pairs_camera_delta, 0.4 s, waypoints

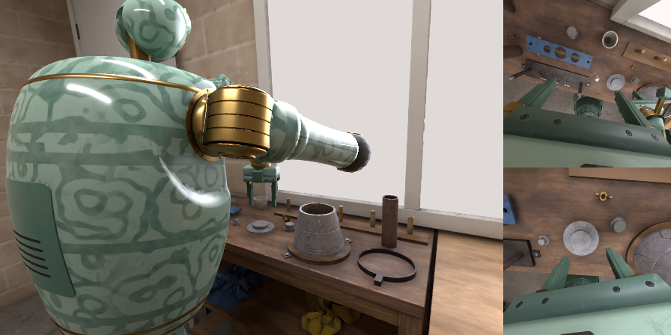R 36 114 830, 5 98 19, 93 2 -35, 68. L -90 -87 961, 7 98 19, 83 5 -55, 110. Base. Camera 371, -7 -98 -19

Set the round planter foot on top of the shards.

R: position x=-9 y=+43 z=+23 rotation rx=-0.1 ry=+2.4 rz=-0.6 | L: position x=+0 y=+0 z=+0 | base forward=+0 left=+0 turn_left=+0.0
